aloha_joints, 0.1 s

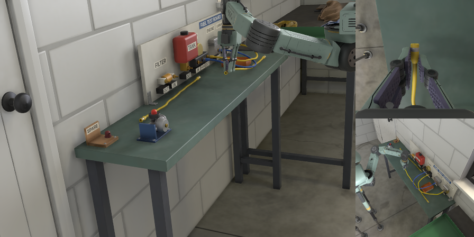R joints -57 108 74 110 -106 -105 -142, 664 23 885, 2 17 -99, 100 -7 1, 12. Torso joints 523. Base. Camera -22 1708 1361, 46 -82 -35, -88 -46 -9
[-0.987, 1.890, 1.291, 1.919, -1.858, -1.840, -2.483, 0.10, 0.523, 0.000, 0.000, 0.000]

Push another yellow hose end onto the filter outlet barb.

[-1.097, 1.880, 1.206, 1.985, -1.871, -1.844, -2.257, 0.00, 0.522, 0.000, 0.000, 0.000]
